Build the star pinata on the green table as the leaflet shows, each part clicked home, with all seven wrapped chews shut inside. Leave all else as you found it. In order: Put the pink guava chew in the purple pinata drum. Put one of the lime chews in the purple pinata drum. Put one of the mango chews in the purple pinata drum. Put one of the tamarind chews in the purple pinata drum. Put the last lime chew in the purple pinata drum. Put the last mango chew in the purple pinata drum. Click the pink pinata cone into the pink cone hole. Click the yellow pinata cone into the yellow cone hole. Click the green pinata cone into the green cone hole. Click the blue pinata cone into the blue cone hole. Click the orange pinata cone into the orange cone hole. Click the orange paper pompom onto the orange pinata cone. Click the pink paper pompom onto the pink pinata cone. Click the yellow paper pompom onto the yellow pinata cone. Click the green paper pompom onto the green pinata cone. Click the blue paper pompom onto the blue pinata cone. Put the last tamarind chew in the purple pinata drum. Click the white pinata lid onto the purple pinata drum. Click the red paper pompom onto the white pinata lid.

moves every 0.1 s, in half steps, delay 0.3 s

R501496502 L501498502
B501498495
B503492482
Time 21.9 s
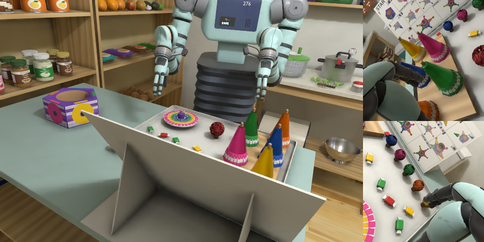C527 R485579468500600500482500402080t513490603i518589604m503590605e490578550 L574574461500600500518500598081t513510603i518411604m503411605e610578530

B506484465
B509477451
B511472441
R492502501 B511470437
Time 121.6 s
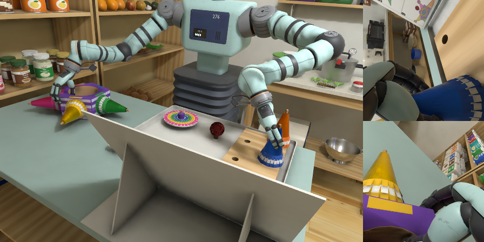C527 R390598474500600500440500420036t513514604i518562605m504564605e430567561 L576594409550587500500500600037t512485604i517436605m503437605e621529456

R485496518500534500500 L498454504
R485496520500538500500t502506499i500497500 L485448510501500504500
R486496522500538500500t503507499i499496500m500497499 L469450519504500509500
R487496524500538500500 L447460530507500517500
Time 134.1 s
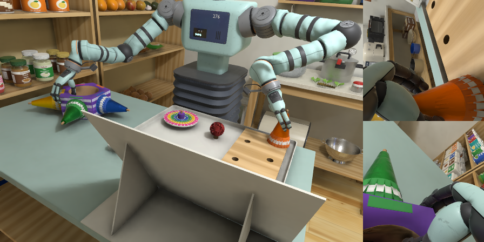C527 R391598475500600500439500421041t513512604i518567606m503565606e432568561 L592593437550586500500500600040t513487604i517432606m503436605e638521466

Rt500503499m500497499 Lt500496500m500501500
Rt501507499i499496499m500496499 Lt501491499i500503499m500502499
hold
Rt500506500i500495499 Li500504499m500503499
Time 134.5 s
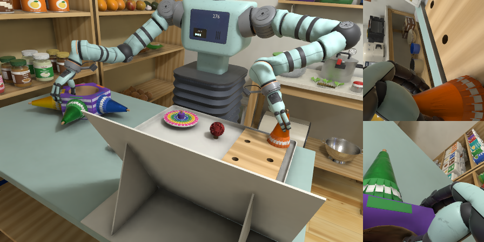C527 R391598475500600500439500421037t513514604i518564606m503564605e432568561 L592594437550587500501500600038t512487605i517436606m503438605e638521466

Rt500504500i500496500
L500496503
R496496505500508500500 L500488503
R492496510500516500500 L501478502
R489498515500526500500 L501466502
R485498518500534500500 L497454502
R484498519500538500500t502506499i499496499 L485446506501498504500
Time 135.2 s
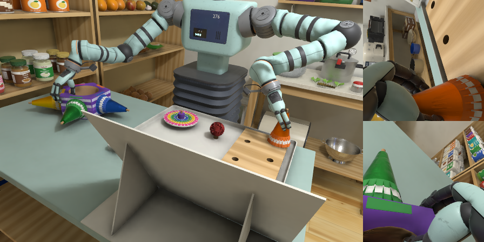C527 R390598476500600500436500423036t512515605i518563606m503563605e432569561 L592592437550587500500500600037t513486604i518436605m503438605e638521466

R483498521500540500500t503507499 L468444510502498510500
R486496522500540500500i499496499 L443448516506500515500
R489496522500538500500 L420456522508500521500
R490498524501538502500t504507499 L411458523510500525500
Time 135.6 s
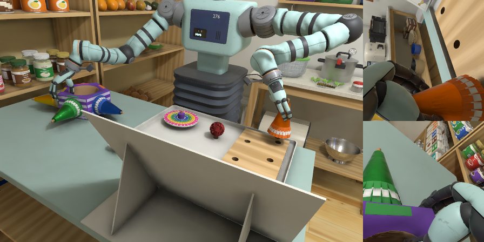C527 R387598479500600500419500442036t511514604i518563606m503563605e433570560 L590582437548588500500500600037t513486604i518436605m503438605e639516467

R493498525501538502500t503507499 L410458524510500528500
R496496525500538500500 L408462525510500528500
R497496527500538500500e510504486 L406466527510500528500
R497498527501538502500 L406470527510500528500
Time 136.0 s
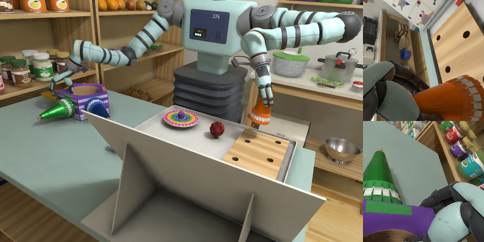C527 R384598484500600500405500468035t512515604i518563606m503563605e436572558 L572573442533594506501493600037t513486604i518436605m503438605e633514462

R498498526501538502500 L405476528510498528500
R501498526500538500500 L402484527511498529500
R503498525500538500500 L403490526511500529500e440532476
R506498525502538499500 L403494526511500529500
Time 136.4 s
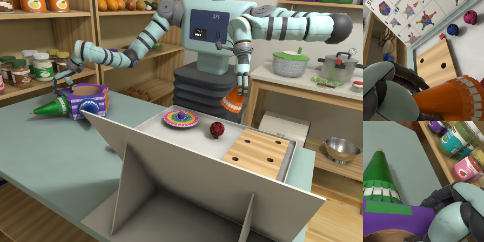C527 R383598489500600499400500496035t512515604i518563606m503563605e439573556 L551567447513598513502487599037t513486604i518436605m503438605e622515455

R507498524502538499500 L403498526508500529500
R508498521501532502500 L403500526508500529500
R506498515501522502500 L402502527509500530500e438550495
R504498509502512499500 L403508526510500532500e442562501
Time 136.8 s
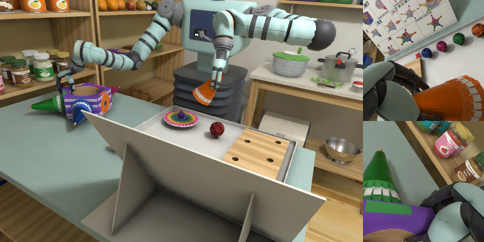C527 R383598495500600499403500525035t512515604i518563606m503563605e444575551 L528565453492597521505479598037t513486604i518436605m503438605e607520449

L406518527511500534500e450572508
L410530524510500535500
L414540521511498536500
Rt504507499i499495499 L422552521511498536500
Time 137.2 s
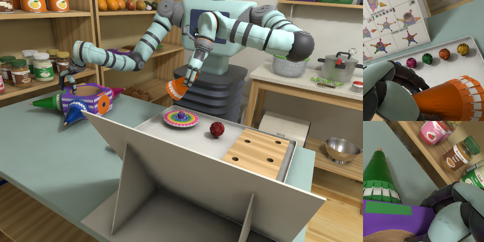C527 R384598497500600500408500538035t512515604i518563605m503563605e447575548 L506567459472592529511473596037t513486604i518436605m503438605e593529448

L426560520511498536500
L431564519512498538500
L432566518510498539500
L432568518509498538500
